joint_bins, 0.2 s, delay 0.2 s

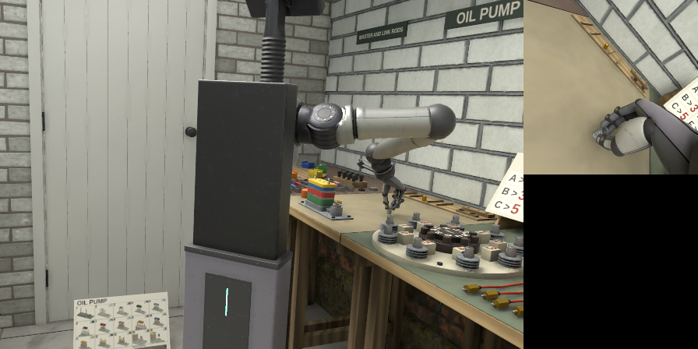R joints 136 78 22 128 -134 -72 110, 415 -310 881, 1 8 -100, 65 -76 -5, 9, tips 13 29 104, 20 50 106, 6 50 105, -8 36 47. Torso joints 776. Base. Camera -1117 -467 1203, 91 38 -16, 39 -92 6

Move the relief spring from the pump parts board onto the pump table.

128 128 128 128 129 128 127 0 128 128 128 128 128 128 128 128 128 128 128 128 128 128 128 128
